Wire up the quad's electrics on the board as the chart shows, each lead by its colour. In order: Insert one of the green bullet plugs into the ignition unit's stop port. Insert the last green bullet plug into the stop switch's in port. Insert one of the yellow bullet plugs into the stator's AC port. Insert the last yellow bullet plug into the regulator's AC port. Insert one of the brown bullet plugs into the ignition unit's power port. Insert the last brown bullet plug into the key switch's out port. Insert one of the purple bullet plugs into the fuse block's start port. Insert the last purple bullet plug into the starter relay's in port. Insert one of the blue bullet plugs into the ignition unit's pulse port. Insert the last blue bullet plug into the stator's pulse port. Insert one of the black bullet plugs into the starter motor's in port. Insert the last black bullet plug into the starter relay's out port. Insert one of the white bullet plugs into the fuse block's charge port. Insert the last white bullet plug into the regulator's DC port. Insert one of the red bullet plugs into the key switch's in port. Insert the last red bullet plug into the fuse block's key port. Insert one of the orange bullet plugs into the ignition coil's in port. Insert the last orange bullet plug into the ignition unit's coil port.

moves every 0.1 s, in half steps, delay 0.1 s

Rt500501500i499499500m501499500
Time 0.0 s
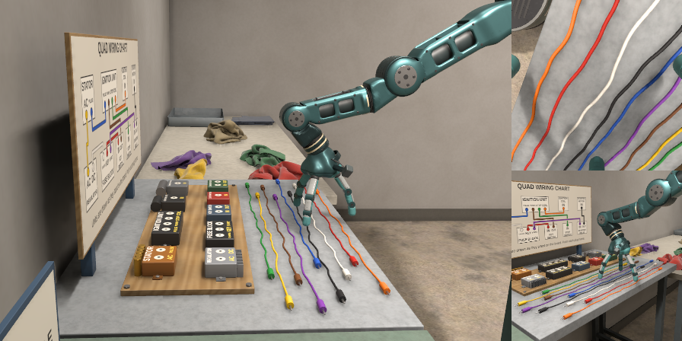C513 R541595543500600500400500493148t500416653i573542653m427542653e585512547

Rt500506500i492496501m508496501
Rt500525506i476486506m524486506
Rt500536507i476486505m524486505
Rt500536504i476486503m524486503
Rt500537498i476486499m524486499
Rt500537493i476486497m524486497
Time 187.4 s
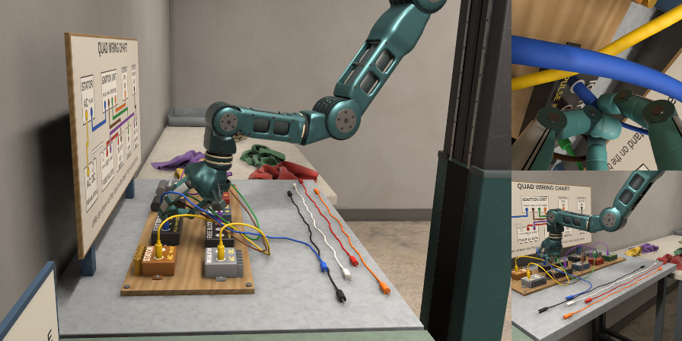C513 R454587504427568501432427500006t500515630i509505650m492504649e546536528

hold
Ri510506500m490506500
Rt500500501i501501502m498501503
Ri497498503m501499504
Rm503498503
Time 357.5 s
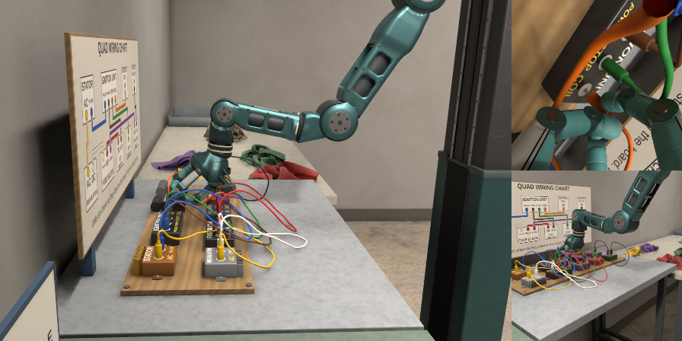C513 R454588532429568481434427483011t500515631i512507651m489506651e548539543

hold
R500506500
hold
hold
hold
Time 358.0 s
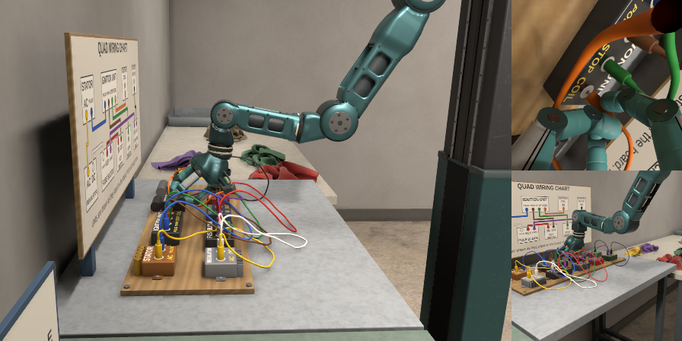C513 R454589532429568481434427483011t500515631i512507651m489506651e548539543

Rt500500499i488493493m512493493
Ri509505500m491505500
Ri510506498m490506498
Ri510506498m490506498
Ri504502500m495503500
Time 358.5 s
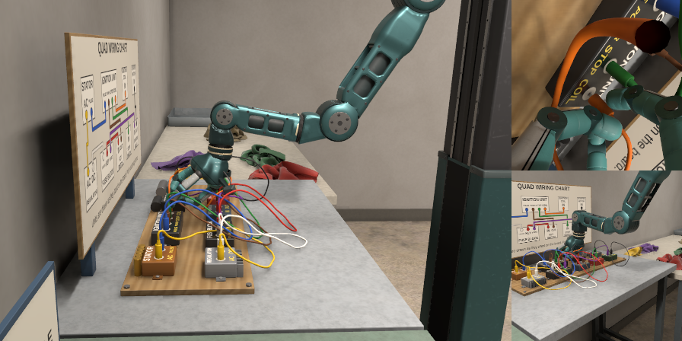C513 R454590532430569481433427483021t500515630i518511649m482510649e548539543

Ri498499503m501499503
Rt500500501i496497503m505497503
Ri495497502m505497502
hold
Rt500500501
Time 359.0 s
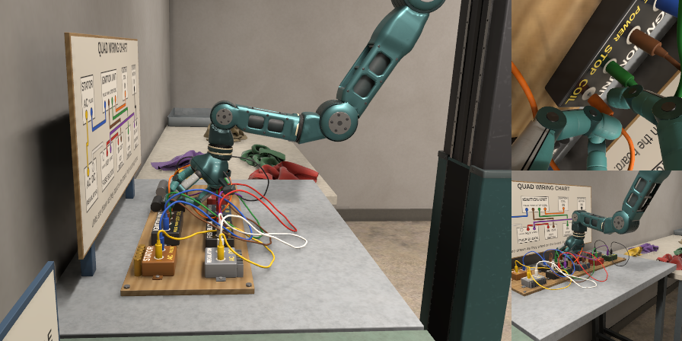C513 R454590532430569481434427483020t500515631i517510652m483510652e548539543

hold
Rt500499502
Rt500499502
hold
R499490499t500500497
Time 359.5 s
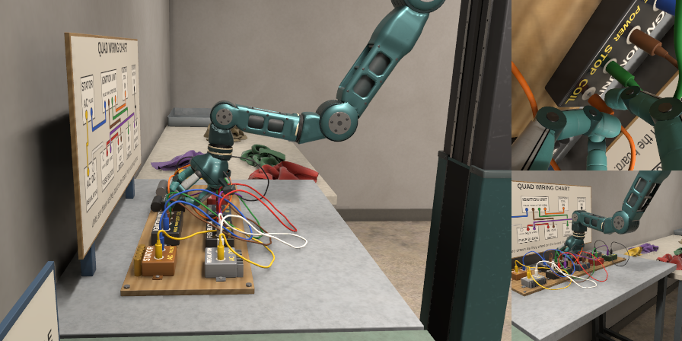C513 R454590532430569481434427483017t500514633i515509652m484509652e548539543

R499480499t500497498
R496478499t500499497
R494482497t500501497
R494488497t500502498
R496492499501500501500
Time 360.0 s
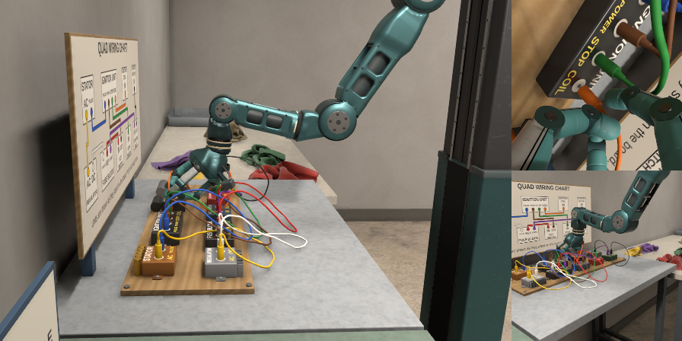C513 R453586531430569481433427483016t500514629i515509652m484509652e548539543

Rt500501501
hold
Rt500500501
Rt500500501
Rt500500502i491495499m510494499
Ri483490492m517490492
Rt500499502m516491492
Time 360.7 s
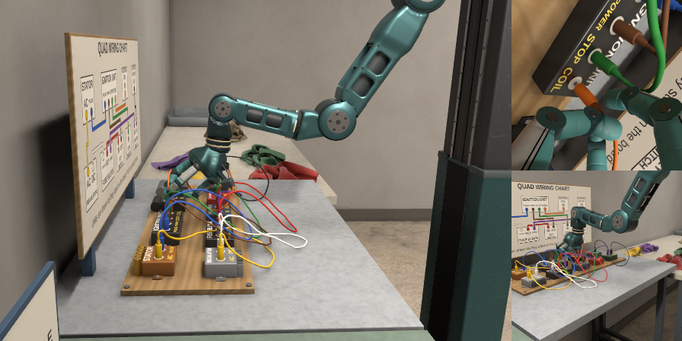C513 R453585531429568482434427482014t500515630i513508652m486508652e547538543

Rt500499502i486492490m519489486
Ri481489486m519489486
Rt500498503i481489486
Rt500499502
Rt500500499
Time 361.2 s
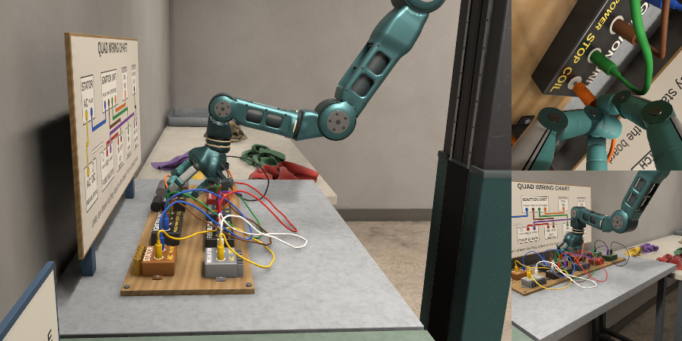C513 R452585531429568482434427482005t500515632i507504650m492505650e547538543

hold
hold
hold
hold
R497504500
R497508500
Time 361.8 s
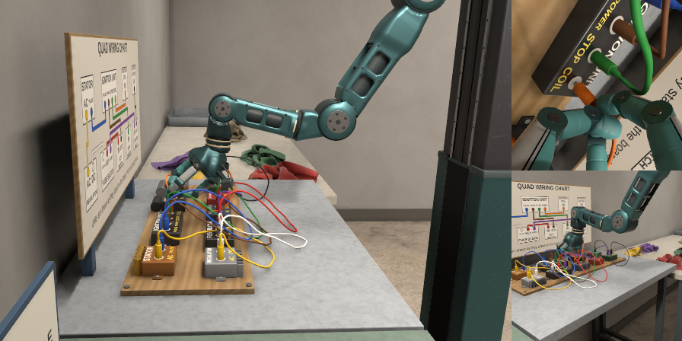C513 R452585531429568482434427482005t500515631i507504650m492505650e547538543

R497514500
R500522500
R500528500
R503532500
R503536500
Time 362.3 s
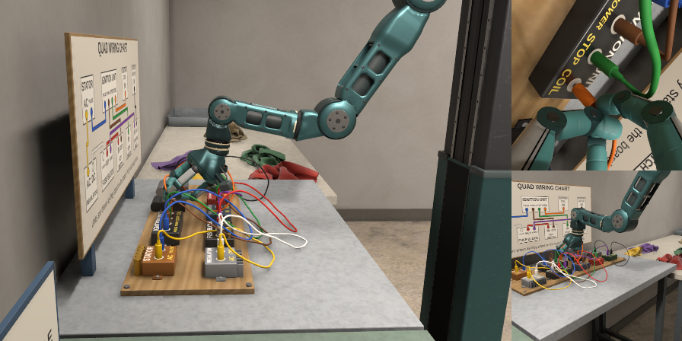C513 R451586531428567481435426483005t500515630i507504649m492505650e547538543

R504542501
hold
R504530501500500494500
R504512501
R504496501
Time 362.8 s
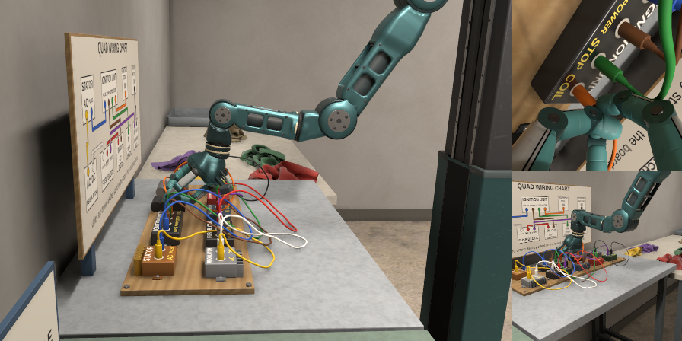C513 R451588531428566481436425483005t500515630i507504649m492505649e547538543

R501496501
hold
hold
hold
Ri498499497m502499497
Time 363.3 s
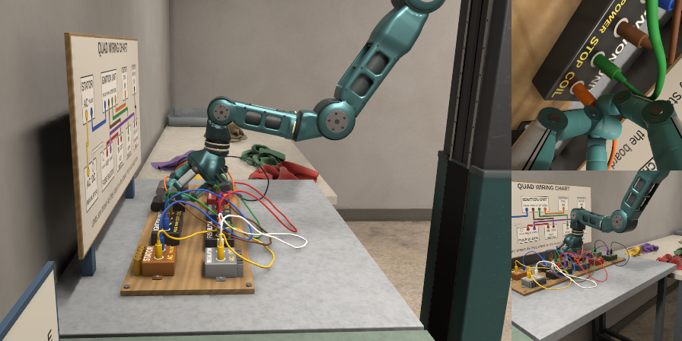C513 R452587531429568481434427482005t500515631i507504649m492505650e547538543

Ri510506499m490506499
hold
Rt500499501i510506498m490506498
Ri503502502m497502502
Rt500499502i499500504m502499504
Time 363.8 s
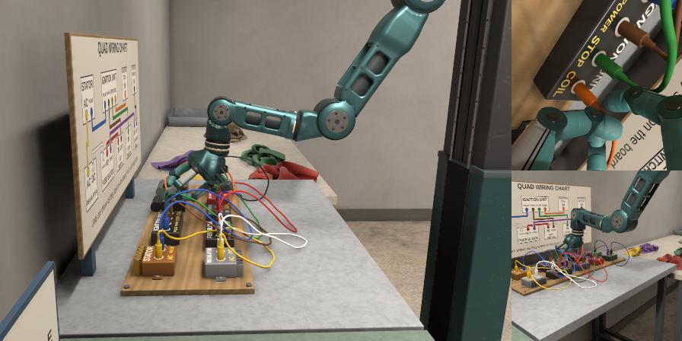C513 R452587532429568481434427483020t500515630i516509647m482510648e547538543

Ri496498503m505497503
Rt500499502i498499503m504498502
Rt500499503i499499502
Rt500498503
Rt500498501
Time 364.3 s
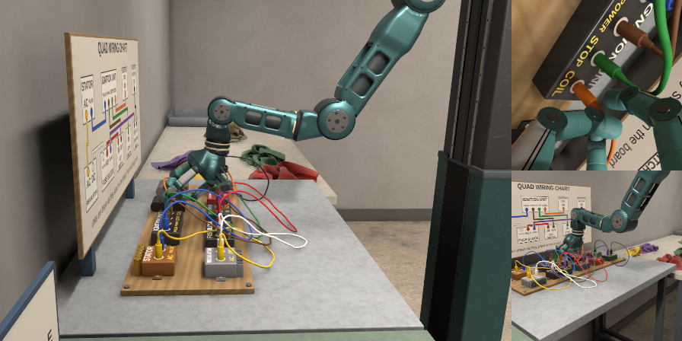C513 R452587531429568481434427483016t500515632i514508652m486508652e547538543

Rt500499499
Rt500500498
hold
hold
R510490502
R527472507
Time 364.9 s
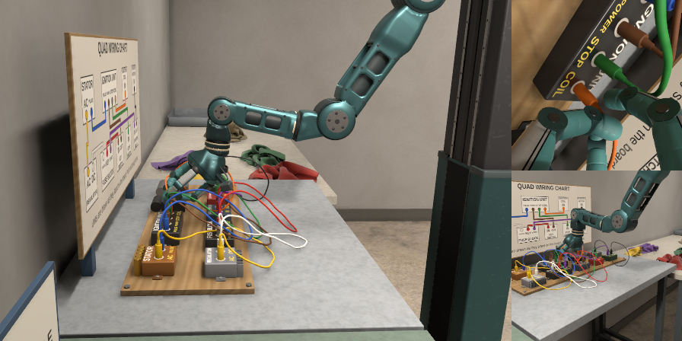C513 R452587531429568481434427483015t500515630i514508653m486508652e547538543

R549452513499500504500
R569436519497500508500t500500501
R586426523494494517500
R599422527494488525500t500499501
R606432528492478530500t500499501
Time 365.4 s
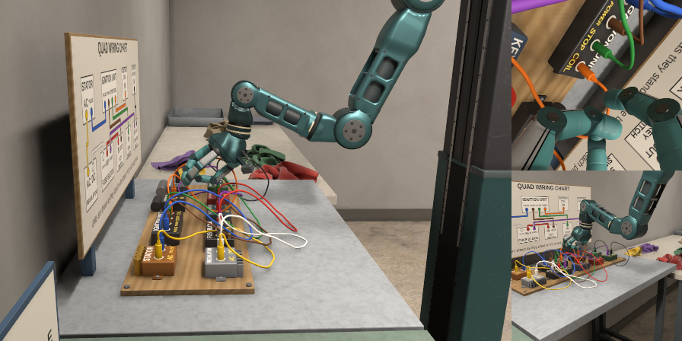C513 R465574535426563479439423483015t500515631i514508653m486508652e560545545

R608442529492468532500t500499502
R611452526491460534500
R610460521492456532500t500500502
R602466516497456531500t500500501
R592470511498462527500t500501498
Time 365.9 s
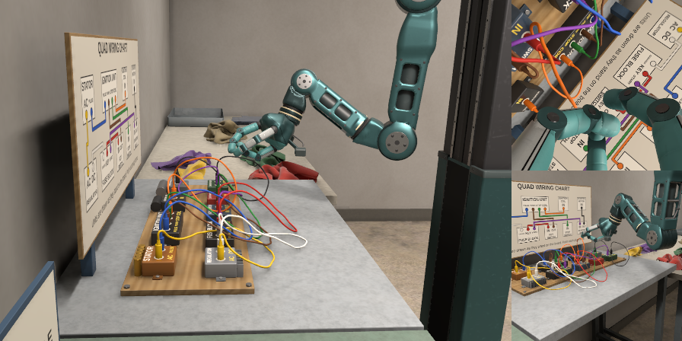C513 R494559541421540453468408476014t500514633i514508653m486508652e589550546

R575476505498470524500t500501497
R558482502498476518500
R537490501500484511500
R516496502t500500499
R503500500
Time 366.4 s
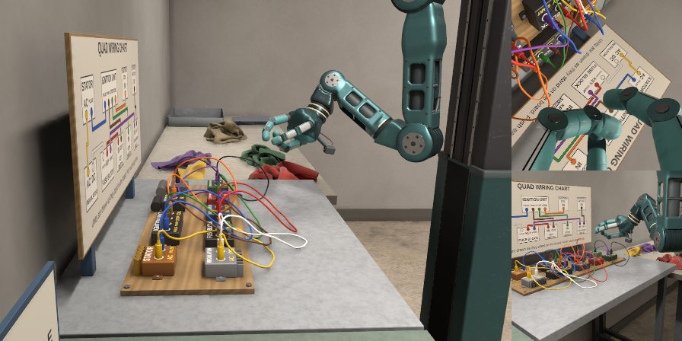C513 R512552542430525433492404472015t500515631i514508653m486508652e599550540

hold
Rt500502498i502501500m498501500
Rt500487512i511507499m488507500
Rt500483510i517510503m482510503
Rt500483508i523513505m477513505
Rt500470516i523513503m477513503
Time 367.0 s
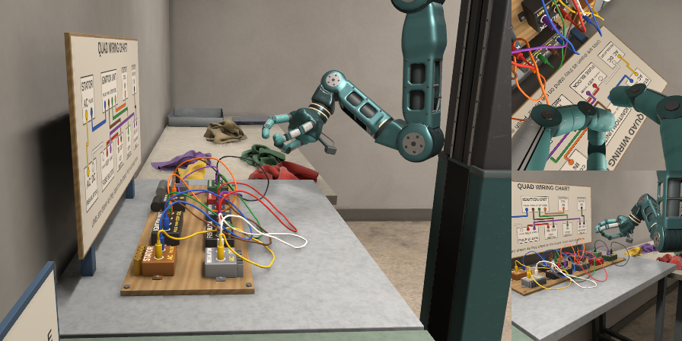C513 R512552542430525433493404472023t500505638i523513653m476514653e599550540

Rt500460518i524514501m476514501
Rt500458514i524514498m476514498
Rt500456504i521512497m479512497
Rt500458497i517510497m484509497
Rt500468494i512507497m488507497
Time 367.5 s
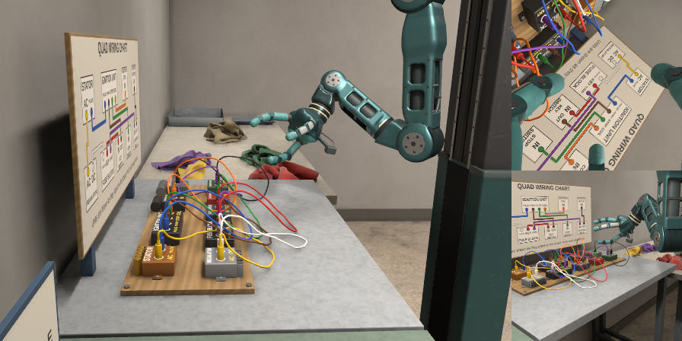C513 R512552542430525433493404472110t500449659i559534655m440535655e599550540

Rt500481495i508505498m492505498
Rt500491497
hold
Rt500500499
Rt500501500
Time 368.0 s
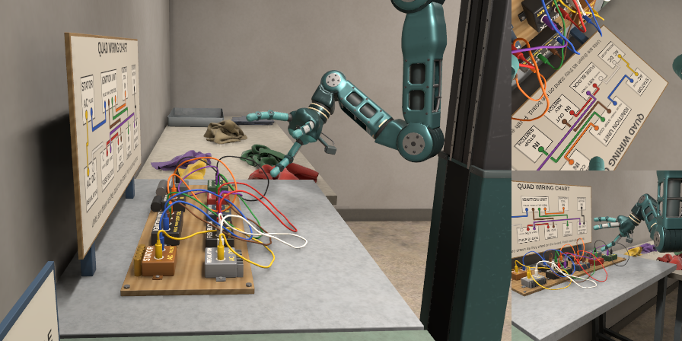C513 R512552542430525433493404472148t500414653i572542653m427542653e599550540

hold
hold
hold
hold
hold
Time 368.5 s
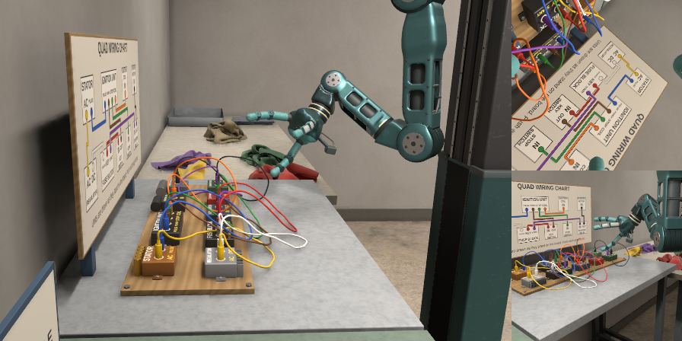C513 R512552542430525433493404472148t500415652i573542653m427542653e599550540

hold
hold
hold
hold
hold
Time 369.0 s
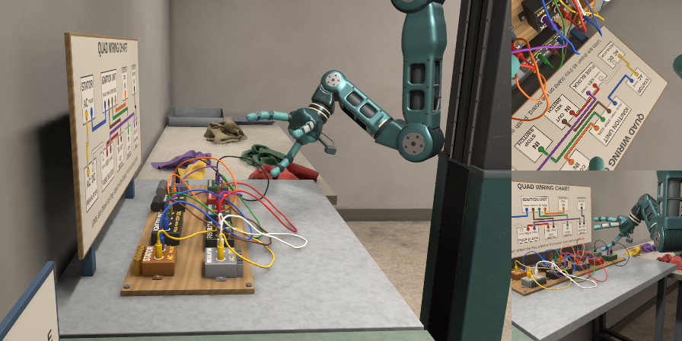C513 R512552542430525433493404472148t500415652i573542653m427542653e599550540

done
